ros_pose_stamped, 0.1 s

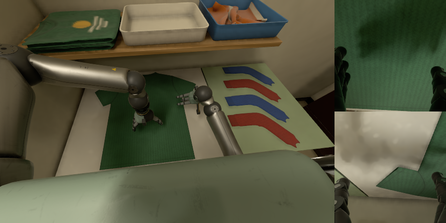R 561 -228 810, 53 -10 -84, 1 99 -11, 126, tips 0 -76 145, 23 103 129, 0 74 147, -23 101 130. L 405 71 820, 0 0 -100, 0 -100 0, 126, tips 0 76 145, 23 -74 147, 0 -74 147, -23 -74 147. Base. Head -6 59. Camera 122 -8 1413, 51 -6 -86, -11 -99 0
right_pose: {position: {x: 0.5614, y: -0.2281, z: 0.8100}, orientation: {x: -0.009, y: 0.959, z: -0.053, w: 0.277}}
right_gripper: {position: 0.1261}
right_thumb: {thumb_x: 0.0000, thumb_y: -0.0756, thumb_z: 0.1450}
right_index: {index_x: 0.0230, index_y: 0.1025, index_z: 0.1293}
right_middle: {middle_x: 0.0000, middle_y: 0.0737, middle_z: 0.1467}
right_ring: {ring_x: -0.0230, ring_y: 0.1014, ring_z: 0.1304}
left_pose: {position: {x: 0.4047, y: 0.0714, z: 0.8204}, orientation: {x: -1.000, y: 0.000, z: 0.001, w: 0.001}}
left_gripper: {position: 0.1261}
left_thumb: {thumb_x: 0.0000, thumb_y: 0.0758, thumb_z: 0.1449}
left_index: {index_x: 0.0230, index_y: -0.0741, index_z: 0.1465}
left_middle: {middle_x: 0.0000, middle_y: -0.0741, middle_z: 0.1465}
left_ring: {ring_x: -0.0230, ring_y: -0.0741, ring_z: 0.1465}
base: {forward: 0.0000, left: 0.0000, turn_left: 0.000}
head: {pan: -0.110, tilt: 1.026}

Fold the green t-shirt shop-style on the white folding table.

right_pose: {position: {x: 0.6116, y: -0.2374, z: 0.8047}, orientation: {x: -0.015, y: 0.957, z: -0.062, w: 0.282}}
right_thumb: {thumb_x: 0.0000, thumb_y: -0.0753, thumb_z: 0.1451}
right_index: {index_x: 0.0230, index_y: 0.1028, index_z: 0.1294}
right_middle: {middle_x: 0.0000, middle_y: 0.0736, middle_z: 0.1468}
right_ring: {ring_x: -0.0230, ring_y: 0.1028, ring_z: 0.1294}
left_pose: {position: {x: 0.4045, y: 0.0716, z: 0.8201}, orientation: {x: -1.000, y: 0.000, z: 0.001, w: 0.000}}
base: {forward: 0.0000, left: 0.0001, turn_left: 0.000}
